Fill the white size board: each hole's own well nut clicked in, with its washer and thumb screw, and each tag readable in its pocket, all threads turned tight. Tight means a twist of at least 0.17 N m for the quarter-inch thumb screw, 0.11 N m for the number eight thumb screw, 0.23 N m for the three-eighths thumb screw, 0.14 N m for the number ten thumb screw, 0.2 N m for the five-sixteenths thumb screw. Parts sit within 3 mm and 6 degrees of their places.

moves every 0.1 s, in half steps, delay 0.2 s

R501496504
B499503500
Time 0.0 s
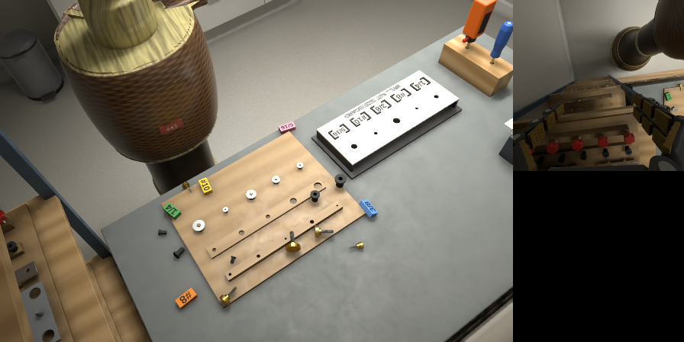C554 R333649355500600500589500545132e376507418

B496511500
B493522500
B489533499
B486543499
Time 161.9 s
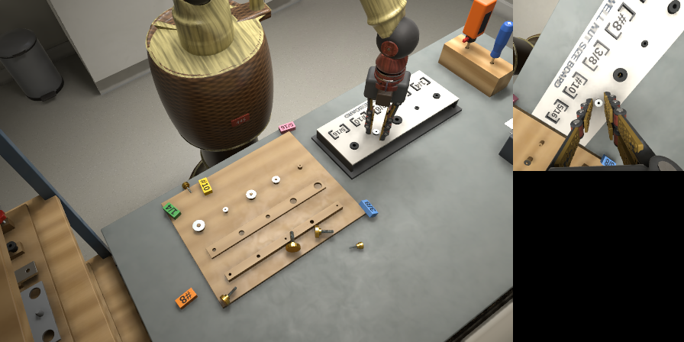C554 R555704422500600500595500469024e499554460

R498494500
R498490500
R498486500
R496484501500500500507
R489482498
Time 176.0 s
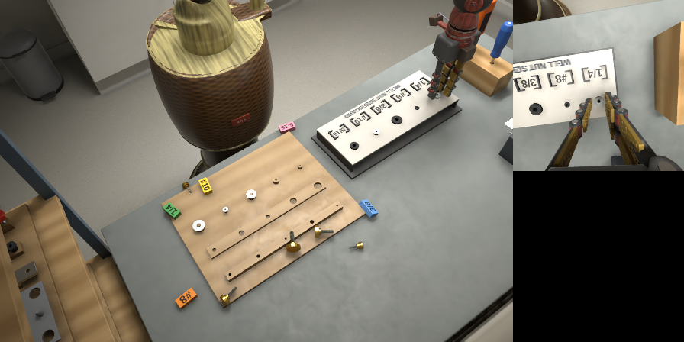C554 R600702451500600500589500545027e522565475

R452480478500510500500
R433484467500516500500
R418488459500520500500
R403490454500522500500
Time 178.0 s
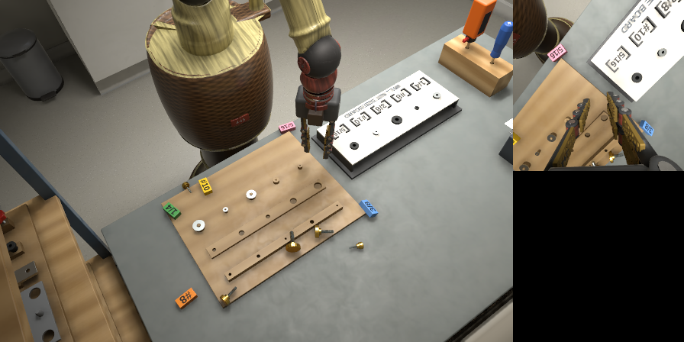C554 R513699405501600500597499475035e476545455

R396504447498524502500
R398504449498522502500
R402506450498522502500
R416508458498520502500
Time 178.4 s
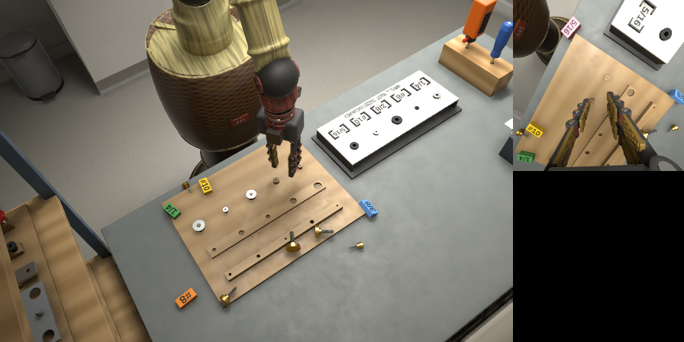C554 R492700394501600500591499459035e467545450

R429510466498516502500
R447510475498512502500
R462510482500508502500
R480508489
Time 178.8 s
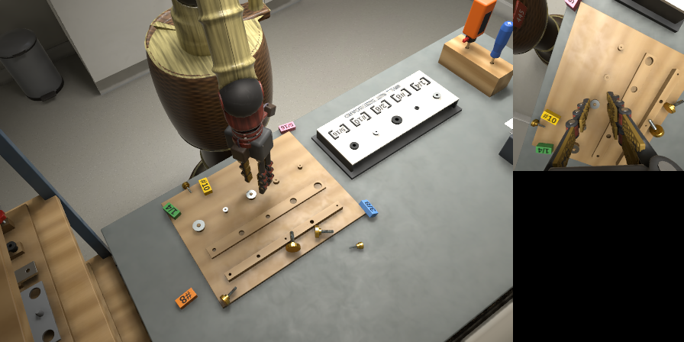C554 R476702386501600500585499448035e459546444

R493508495
R498504500498500500500
hold
hold
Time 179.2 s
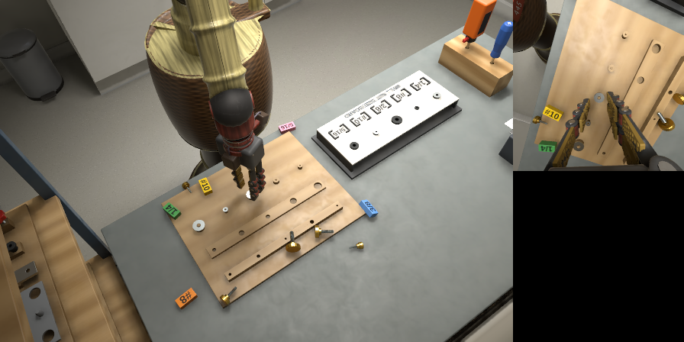C554 R472705384500600500584500445035e458548441

hold
R500496500
hold
hold
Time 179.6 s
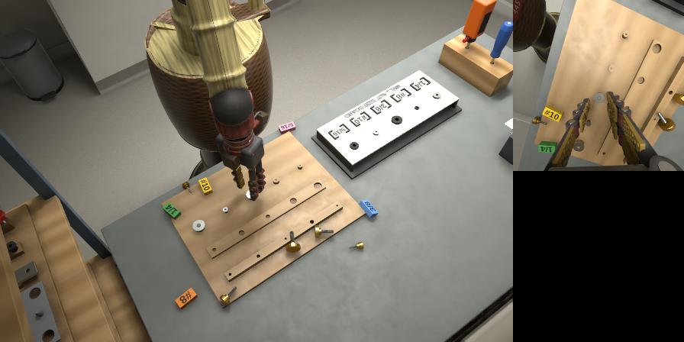C554 R472705384500600499584499445035e457548441

hold
hold
hold
R500498502
hold
R500498502
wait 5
R498502502
R500506502
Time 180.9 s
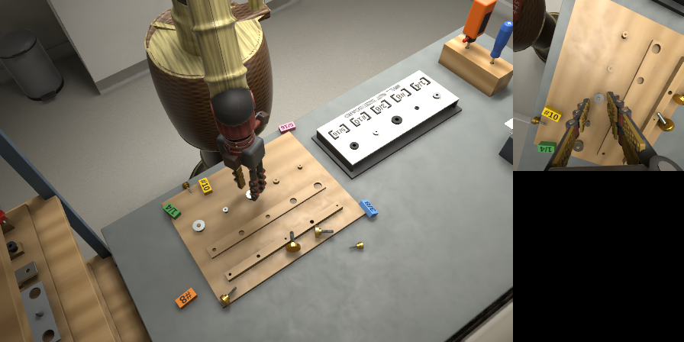C554 R473705384500600499584499445035e458548441

R500512502
R500516502
R498518502
R498518502
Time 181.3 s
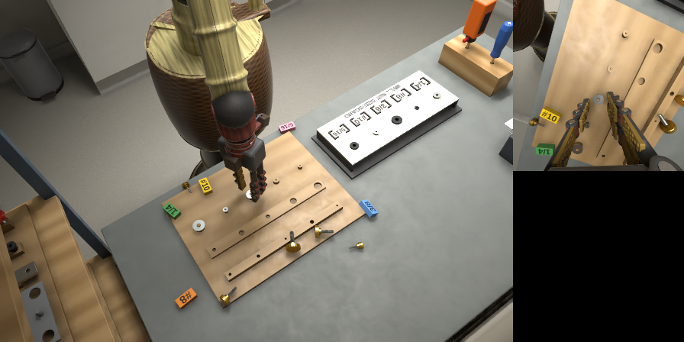C554 R473707384500600499584499445035e458549440

R498512502
R498508502
hold
hold
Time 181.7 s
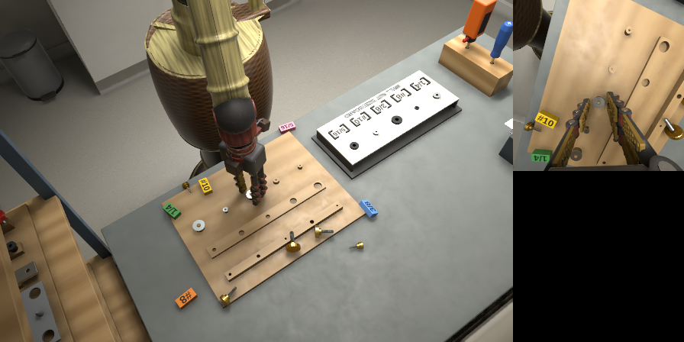C554 R473711384500600500584499445035e459552437

R498498502500500502486
hold
hold
R500496500
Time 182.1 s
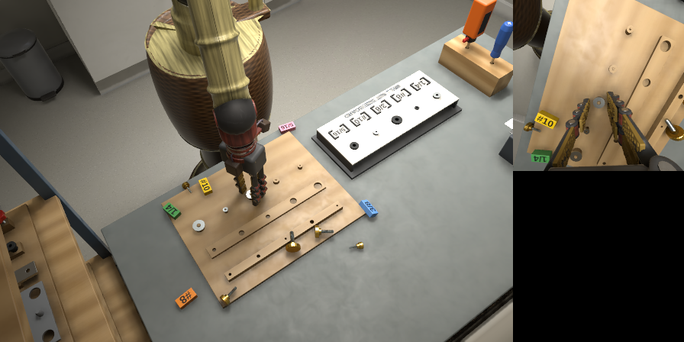C554 R473711384500600500584500446035e459552437

Re504494485
Re504494485
R498498502
hold
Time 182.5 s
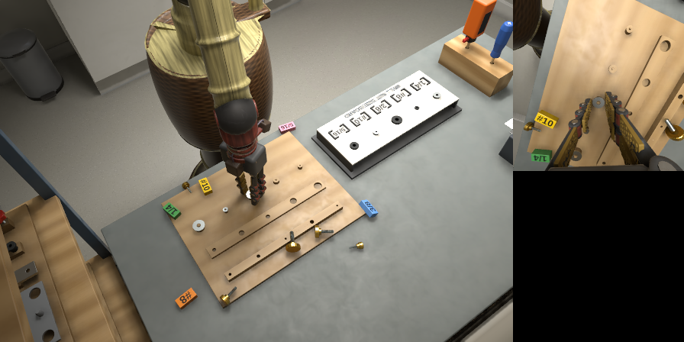C554 R473711384499600500584500445025e459552436

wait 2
R498494502
R498490502
R498482502
R500478502
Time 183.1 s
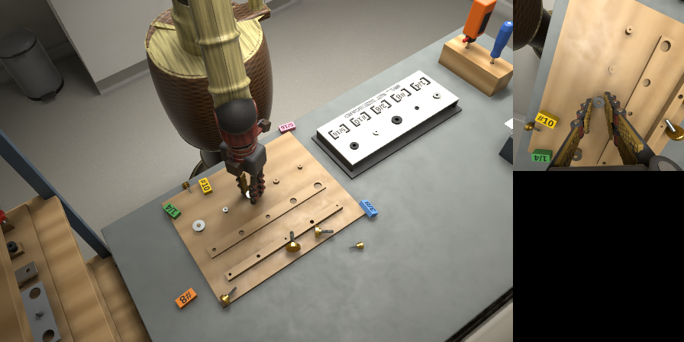C554 R473711384499600500584500445023e459551436

R507474505500496498500
R518474509500492500500
R533474515500486500500
R550476522500478500500
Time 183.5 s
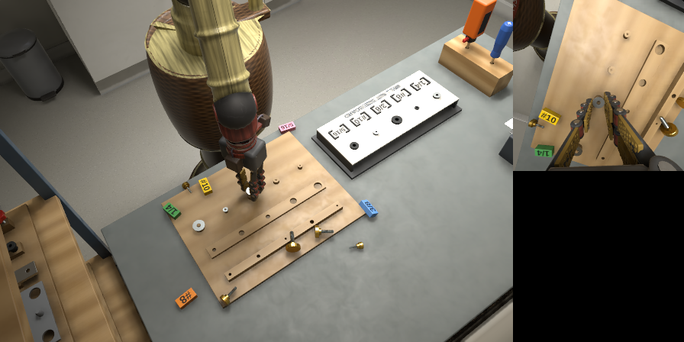C554 R474707385500600500585500447023e459549438

R570480531500468500500
R586482538500462500500
R599482544502456498500
R605480545502452498500
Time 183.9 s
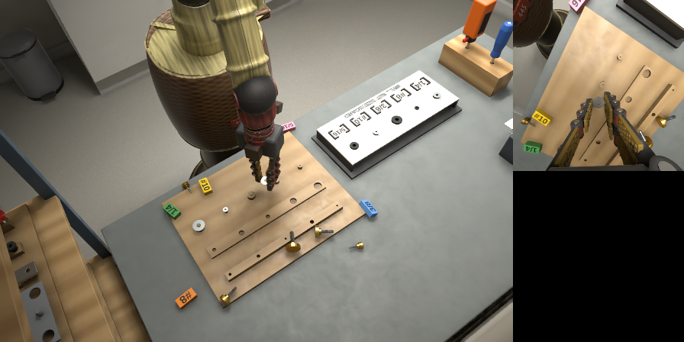C554 R485703389499600499593500462023e463546443

R609480546502450498500
R610480548502450498500
R609480546502450498500
R607480545502450498500
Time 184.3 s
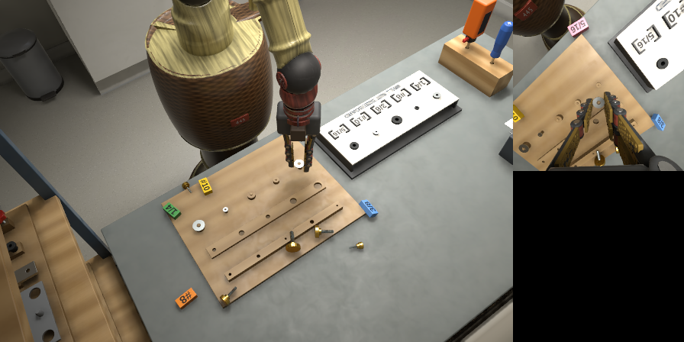C554 R507700399499600500600501494023e473545450

R601482544502454498500
R592486539502458498500
R575496534502466498500
R557502525502472498500
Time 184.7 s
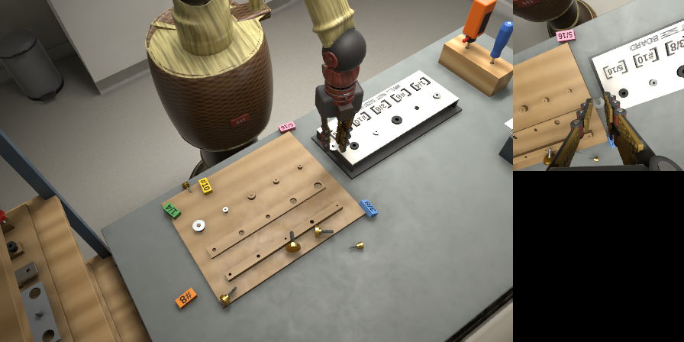C554 R528696408499600500596501527023e482545456

R538508518502480498500
R522508510502488498500
R509510507
R500506502
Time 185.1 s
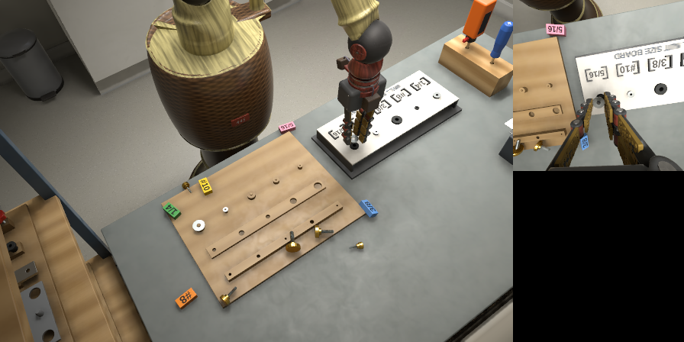C554 R539698412499600500590501544023e488547458

hold
R496498501
hold
hold
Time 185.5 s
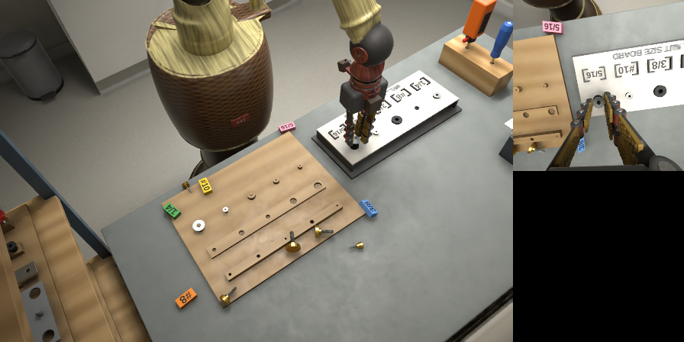C554 R540699413500600501589500545023e490549457

hold
hold
hold
R496498501
hold
hold
R498496500
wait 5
R496502501
R498508500
R498514498
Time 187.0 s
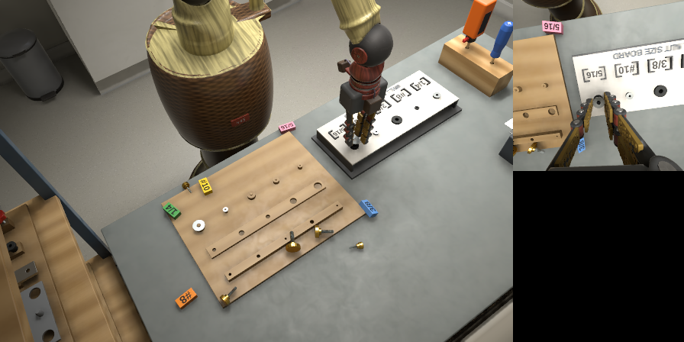C554 R540699413500600501589500545023e490549457

R498516498
R498512498
R498506500
hold
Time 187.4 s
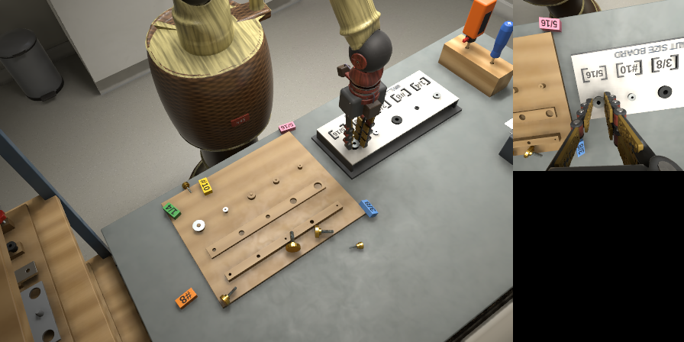C554 R540703412500600501589500545023e491550455

hold
hold
hold
R498496500500500500508
hold
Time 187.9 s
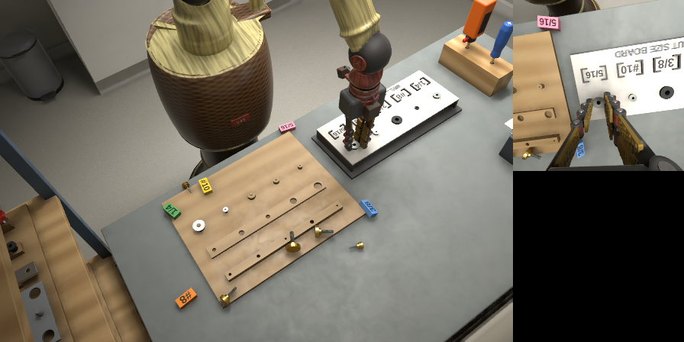C554 R540704412500600501589500545023e492551455

hold
hold
hold
hold
hold
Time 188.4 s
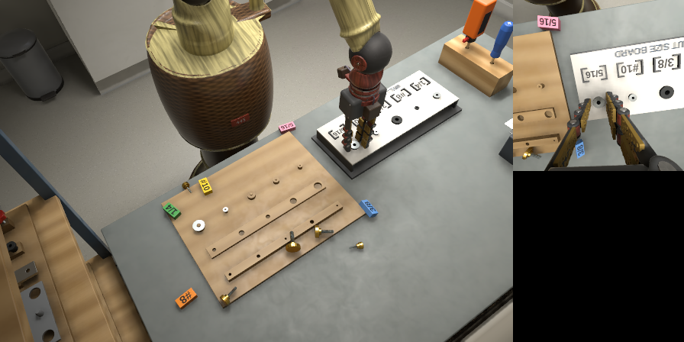C554 R540704412500600501589500545032e492551455

hold
R496494501
R496492501
R498488500
R496484501500500500492
R492482499
R483482495498504500500
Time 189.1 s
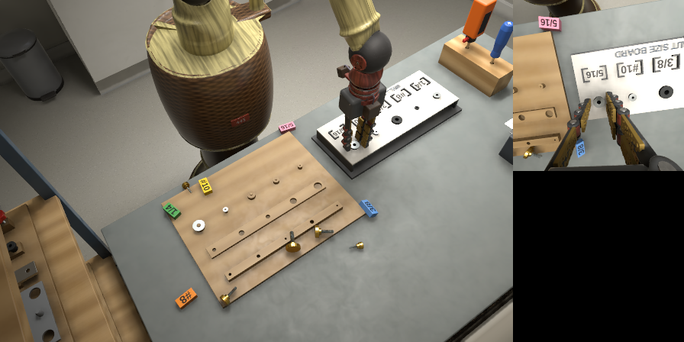C554 R540703412500600501589500545032e491551455

R467484487500508500500
R452484482500512500500
R434488473500516500500
R423492467498520500500
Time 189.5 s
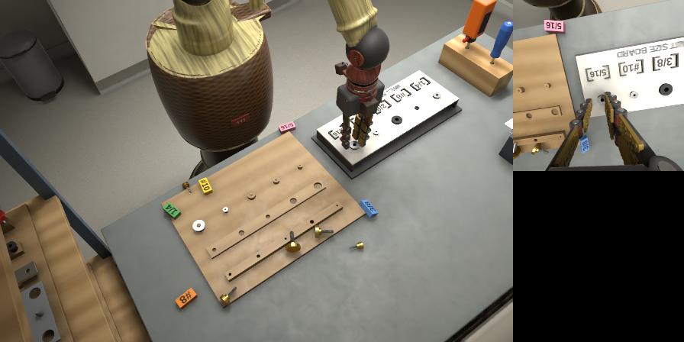C554 R537700411500600500590500543024e489548456

R410496461500524500500
R402498460500526500500e461492472
R397500457500528500500
R397502457498528500500
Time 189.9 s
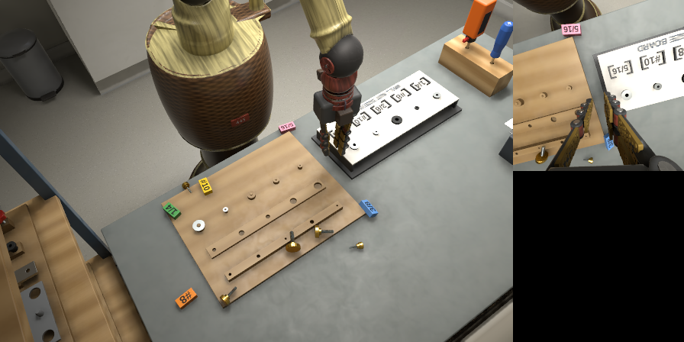C554 R523699404500600500595500530024e481546453

R397504457498526502500
R400502458498526502500
R399502456498526502500
R397502457498528502500
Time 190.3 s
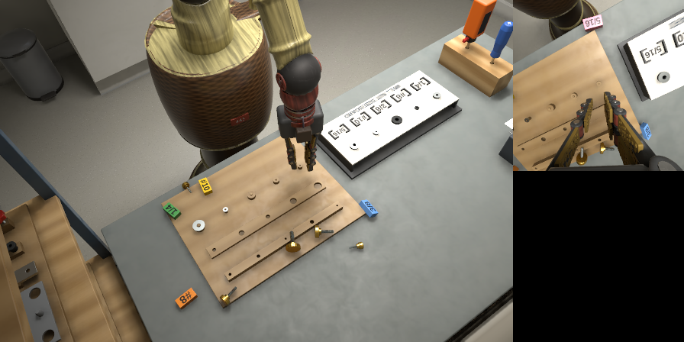C554 R502699395501600500599499512024e471545448

R397502457498528502500
R399504456498526502500
R401504456498526502500
R406504459498524502500
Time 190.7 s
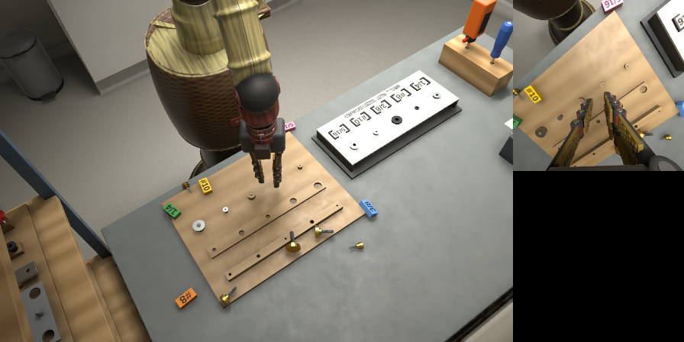C554 R482700386501600500600499493024e462545443

R419506465498522502500
R434508473498518502500
R452508480498514502500
R467508487500508502500
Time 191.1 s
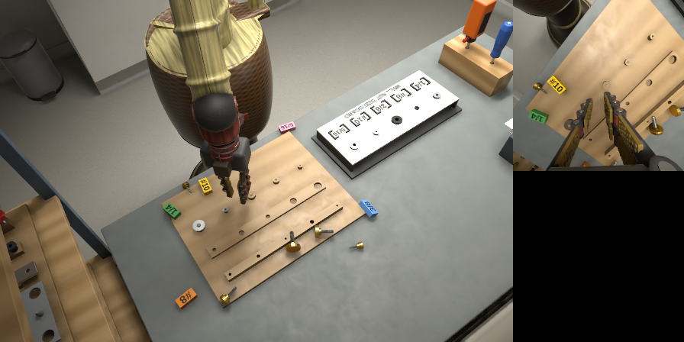C554 R464702377501600500597499476024e453547438

R483508495500504502500
R493506497
hold
R500498502
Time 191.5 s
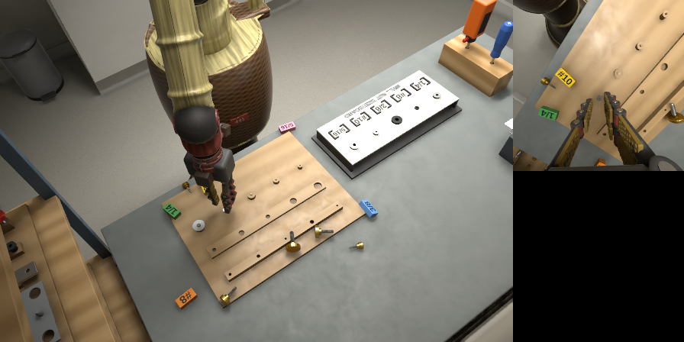C554 R456704374500600500595500469024e450550435

hold
hold
R500498502
hold
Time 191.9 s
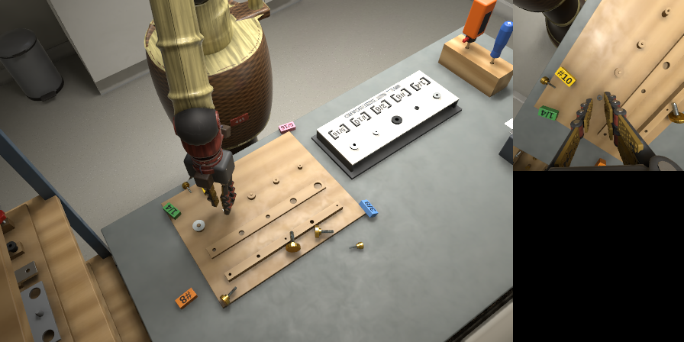C554 R456705374500600500595500469024e450550434

hold
hold
hold
hold
R503496504
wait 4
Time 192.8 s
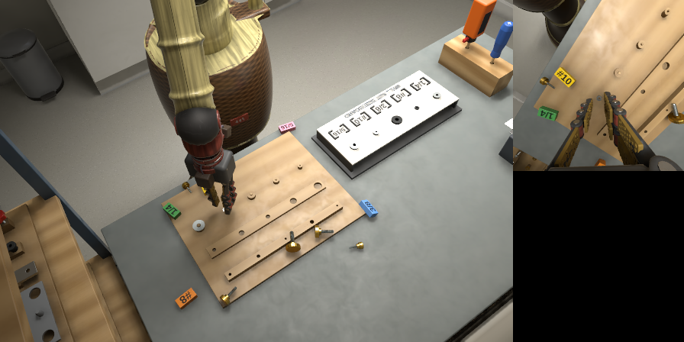C554 R457705374500600500595500469024e450550435

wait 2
R500502502
R500506502
R500512502
R500516502498500498500
R499520504
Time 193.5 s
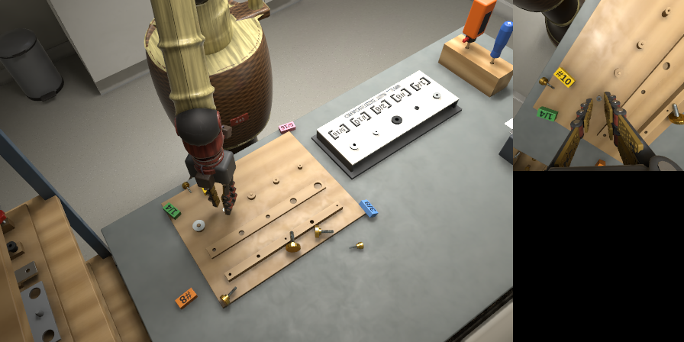C554 R457706374500600500595500469024e450550434

R499518504
R500512502500500500500
R500506502
R500502502
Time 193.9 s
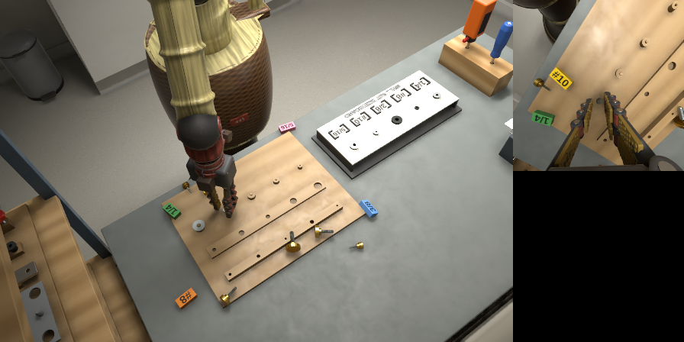C554 R457710374500600499595499469024e450553432

hold
hold
R500496502500500500486
hold
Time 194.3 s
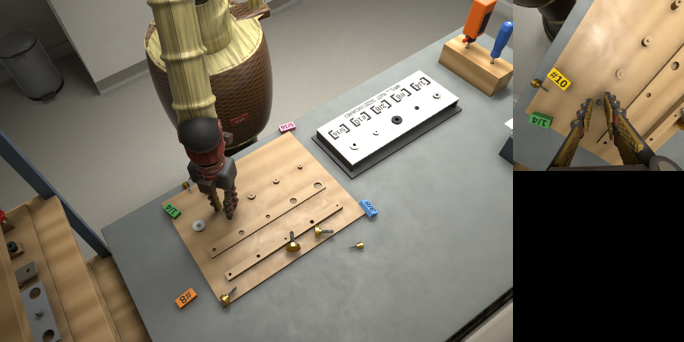C554 R457711374500600499595499469024e450553431

hold
hold
hold
hold
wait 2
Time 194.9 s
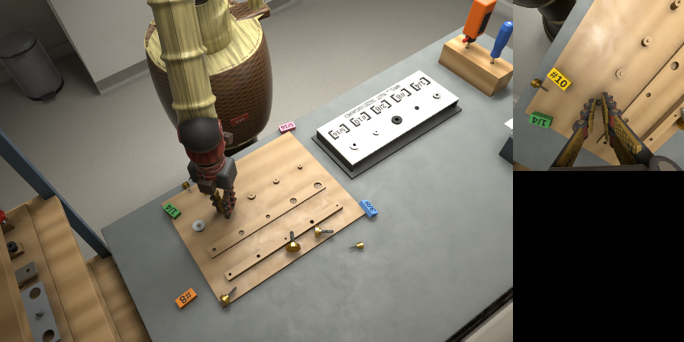C554 R457711374500600499595500469011e450553431

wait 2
R500494502
R498488502
R498482502
R501478504
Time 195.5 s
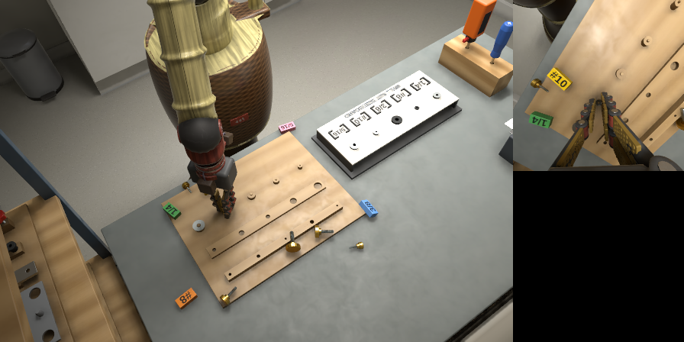C554 R457711374500600499595500469011e450553431

R509476507
R518476511500498500500
R534478519500494500500
R547480526500490500500
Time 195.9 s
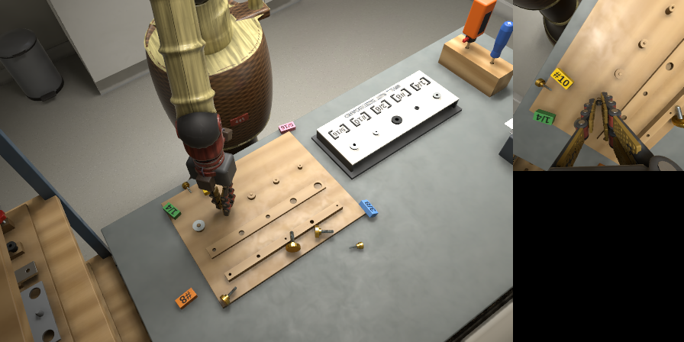C554 R457708374500600499595499469011e450551433

R567484537500488500500
R583486545500486500500
R596486550500484500500
R603486553500482500500
